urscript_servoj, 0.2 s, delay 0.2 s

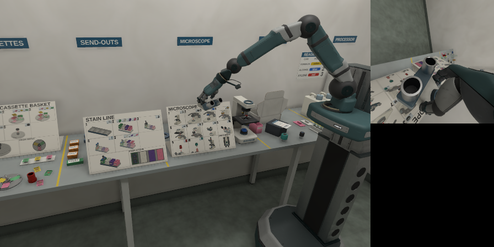R joints 30 34 95 11 -57, 613 -336 348, -2 -57 -82, 96 23 -18, 52, tips 16 15 124, 23 82 125, 6 82 125. Torso joints 756. Base. Camera 1149 786 796, -31 -85 -43, -94 34 3
servoj([0.5157, 0.5876, 1.6602, 0.1915, -0.9919])
rq_move(116)
set_thumb([0.016, 0.015, 0.124])
set_index([0.023, 0.082, 0.125])
set_middle([0.006, 0.082, 0.125])
set_torso([0.756])
set_base([0.000, 0.000, 0.0000])

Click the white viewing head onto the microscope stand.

servoj([0.5149, 0.5841, 1.6604, 0.1960, -0.9905])
rq_move(156)
set_thumb([0.018, 0.062, 0.107])
set_index([0.022, 0.056, 0.120])
set_middle([0.005, 0.057, 0.118])
set_base([-0.017, 0.000, -0.0107])
